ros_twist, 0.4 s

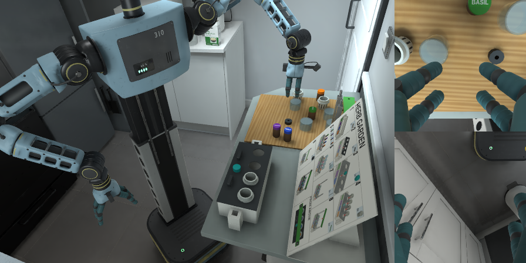R 212 -319 -5, 0 0 -100, 0 100 0, 112, tips 19 -66 131, 19 66 131, -19 66 131, -19 -66 131. L 283 517 126, 0 -1 -100, 55 -83 1, 38, tips 19 28 131, 19 -27 131, -19 -27 131, -19 27 131. Base. Camera 906 -323 761, -68 38 -62, 57 81 -14

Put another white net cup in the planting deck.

right_twist: {linear: {x: 0.000, y: 0.001, z: 0.000}, angular: {x: 0.00, y: 0.00, z: 0.00}}
right_gripper: {position: 0.112}
right_thumb: {thumb_x: 0.000, thumb_y: 0.000, thumb_z: 0.000}
right_index: {index_x: 0.000, index_y: 0.000, index_z: 0.000}
right_middle: {middle_x: 0.000, middle_y: 0.000, middle_z: 0.000}
right_ring: {ring_x: 0.000, ring_y: 0.000, ring_z: 0.000}
left_twist: {linear: {x: -0.080, y: 0.178, z: -0.041}, angular: {x: 0.00, y: 0.00, z: 0.00}}
left_gripper: {position: 0.038}
left_thumb: {thumb_x: 0.000, thumb_y: 0.000, thumb_z: 0.000}
left_index: {index_x: 0.000, index_y: 0.000, index_z: 0.000}
left_middle: {middle_x: 0.000, middle_y: 0.000, middle_z: 0.000}
left_ring: {ring_x: 0.000, ring_y: 0.000, ring_z: 0.000}
cmd_vel: {linear: {x: 0.000, y: 0.000}, angular: {z: 0.000}}
